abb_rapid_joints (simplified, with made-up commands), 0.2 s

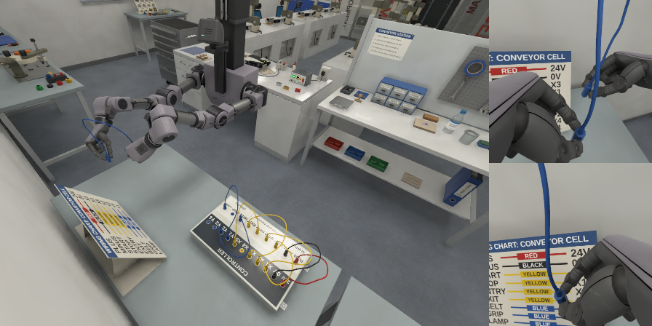R joints 84 -11 30 17 -65 44, 814 -39 301, 12 71 -70, 96 -26 -10, 0, tips 13 36 124, 21 58 126, 5 44 66, -12 42 59, -27 39 53. L joints 87 -5 33 37 -89 23, 736 53 327, -27 -66 -71, -96 20 18, 1, tips 13 -34 124, 21 -58 126, 5 -44 67, -12 -42 59, -28 -39 54. Torso joints 338. Base. Camera 1084 775 936, -63 -37 -68, -55 83 6
T_ROB_R: MoveAbsJ [84.3,-11.1,29.7,16.8,-65.3,43.5], v10, fine, tool0;
T_ROB_R: g_MoveTo 0.4;
T_ROB_R: Set_thumb [12.8,35.6,124.1];
T_ROB_R: Set_index [21.4,58.2,125.5];
T_ROB_R: Set_middle [5.0,43.7,66.1];
T_ROB_R: Set_ring [-11.6,42.1,59.0];
T_ROB_R: Set_little [-27.5,39.1,53.4];
T_ROB_L: MoveAbsJ [87.3,-5.5,33.2,36.9,-88.6,22.9], v10, fine, tool0;
T_ROB_L: g_MoveTo 1.3;
T_ROB_L: Set_thumb [13.1,-34.5,123.8];
T_ROB_L: Set_index [21.4,-57.7,125.8];
T_ROB_L: Set_middle [5.0,-43.8,67.0];
T_ROB_L: Set_ring [-11.6,-41.8,58.9];
T_ROB_L: Set_little [-27.5,-39.4,53.6];
Set_torso [338.4];
Set_base [0.0,0.0,0.0];

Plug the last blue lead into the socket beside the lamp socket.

T_ROB_R: MoveAbsJ [84.3,-11.1,29.6,16.8,-65.2,43.6], v10, fine, tool0;
T_ROB_R: g_MoveTo 0.0;
T_ROB_R: Set_thumb [14.5,39.5,122.8];
T_ROB_R: Set_index [21.4,53.4,124.0];
T_ROB_R: Set_middle [5.0,44.2,65.6];
T_ROB_R: Set_ring [-11.8,42.0,59.1];
T_ROB_R: Set_little [-27.7,39.0,52.9];
T_ROB_L: MoveAbsJ [87.4,-5.4,33.2,36.9,-88.7,22.8], v10, fine, tool0;
T_ROB_L: g_MoveTo 0.0;
T_ROB_L: Set_thumb [14.9,-39.1,122.9];
T_ROB_L: Set_index [21.3,-52.3,123.8];
T_ROB_L: Set_middle [5.0,-43.8,66.2];
T_ROB_L: Set_ring [-11.8,-41.9,58.5];
T_ROB_L: Set_little [-27.7,-39.2,53.2];
Set_base [0.0,1.2,0.0];
